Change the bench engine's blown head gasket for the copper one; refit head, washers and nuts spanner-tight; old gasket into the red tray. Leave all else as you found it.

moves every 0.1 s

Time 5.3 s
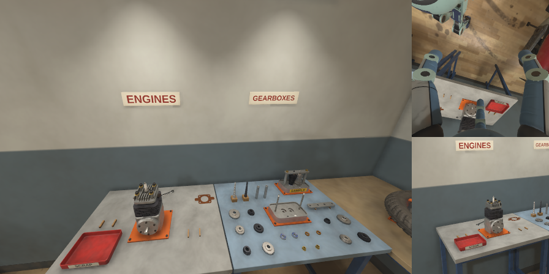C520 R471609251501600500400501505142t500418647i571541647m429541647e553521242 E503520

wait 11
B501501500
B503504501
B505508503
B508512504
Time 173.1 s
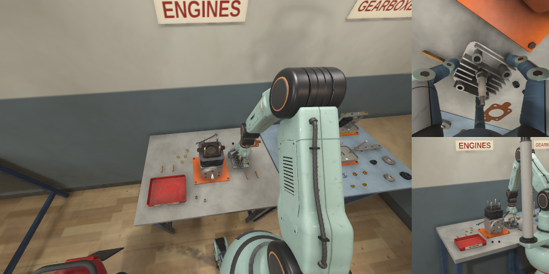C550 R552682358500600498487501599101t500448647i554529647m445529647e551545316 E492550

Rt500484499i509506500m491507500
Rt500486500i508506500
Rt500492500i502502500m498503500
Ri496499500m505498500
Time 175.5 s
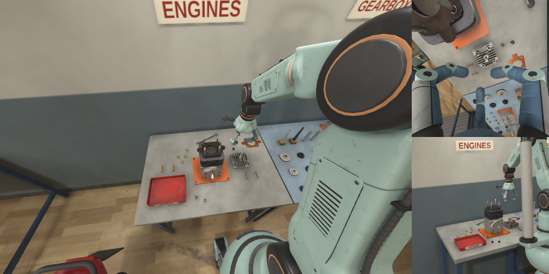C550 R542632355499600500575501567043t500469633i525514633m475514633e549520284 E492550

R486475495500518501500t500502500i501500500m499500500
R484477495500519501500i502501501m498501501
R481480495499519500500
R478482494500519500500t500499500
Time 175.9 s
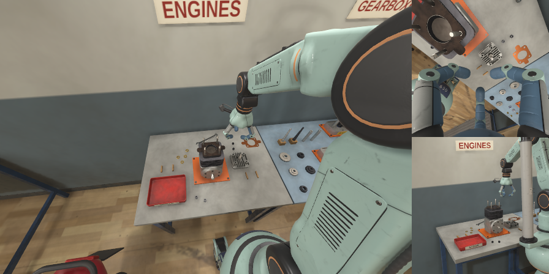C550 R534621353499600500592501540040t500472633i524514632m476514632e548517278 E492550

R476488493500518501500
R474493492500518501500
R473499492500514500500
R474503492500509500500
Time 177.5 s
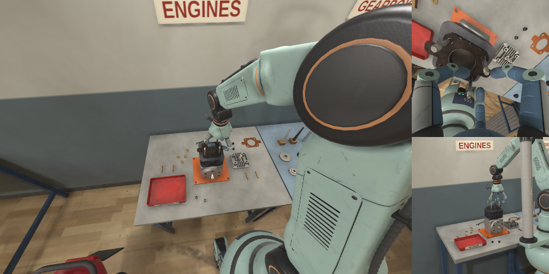C550 R518633347507600500599493513041t500471633i525514633m475514633e540520282 E492550

R500517499
R500512500
R500508500
R500505500
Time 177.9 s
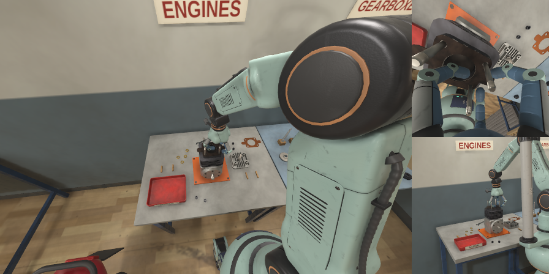C550 R518639347510600499599491512041t500471633i525514633m475514633e539522286 E492550

hold
hold
hold
Rt500513500i490494500m511494500
hold
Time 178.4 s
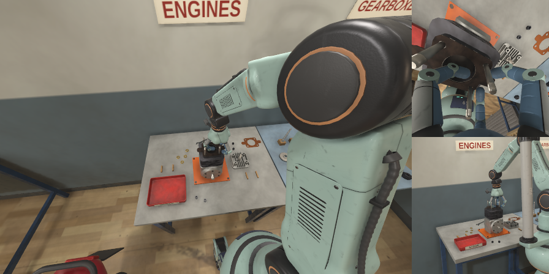C550 R518640347510600500599491512040t500472633i524514633m476514633e539522286 E492550

Rt500511500i489494500m511494500
Rt500500498i496498497m503498497
Rt500507492i487492488m513492488
hold
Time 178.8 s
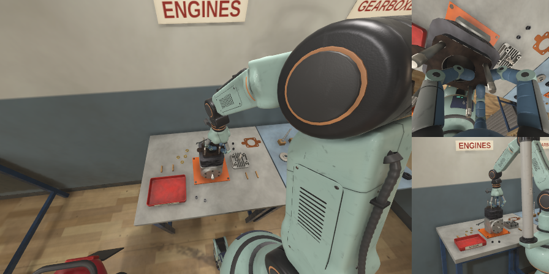C550 R518639347510600500599491512023t500480632i517510632m484510632e538522286 E492550

Rt500505496i492495494m508495494
Rt500503498i496497497m504497497
Rt500500499i499499499m501499499
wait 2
R499499500
R499498500i498499499
R500497500
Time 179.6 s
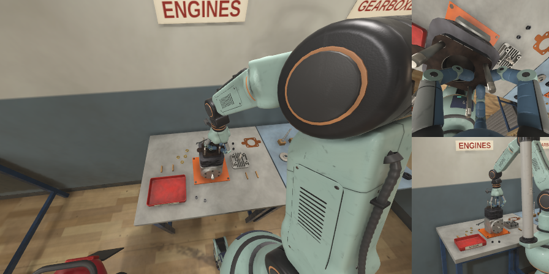C550 R518639347509600499599491512024t500479631i517510631m483510632e539522286 E492550

R500496500m502498498
R500497500
R500497500
R500497500500500503500t500502500i496498499m504498499
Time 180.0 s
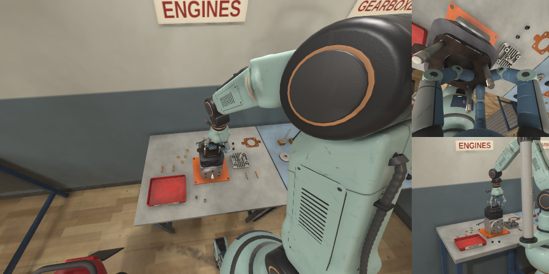C550 R518638347509600499599491513023t500479631i517510631m483509631e539522285 E492550

R500497500500500505500
R501496500499500506500t500502500
R501495500499500506500
R501492500500500504500
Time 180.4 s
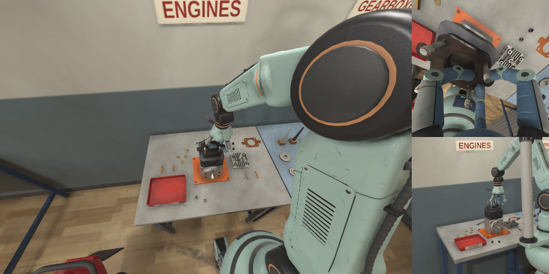C550 R518636347500600499599500512023t500480632i517509632m484509632e541521284 E492550

R501487500
R500480500
R499475500
R500473500
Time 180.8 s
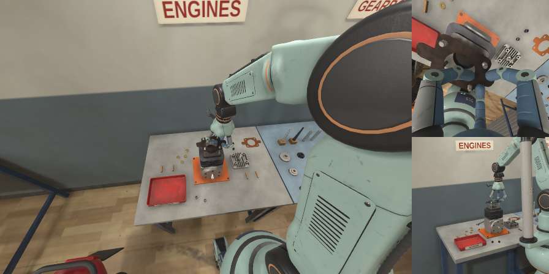C550 R518627347500600499599500512023t500480632i517509632m484509632e543518279 E492550

R500474500
R500484500
hold
hold
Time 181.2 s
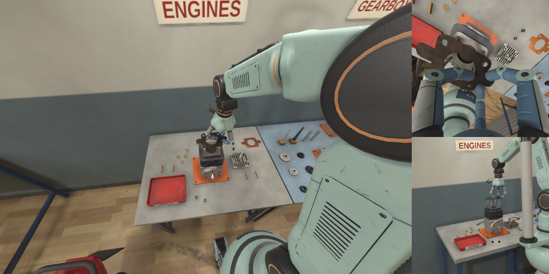C550 R518621347500600499599500512023t500480632i517509632m484509632e544517276 E492550

hold
hold
R496492498
R489485494
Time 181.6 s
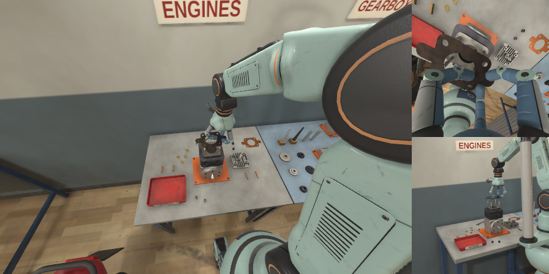C550 R516619346500600499599500513023t500480632i517509632m484509632e544517275 E492550

R478487488
R468494482499500501500
R459499477
R454502475500500501500
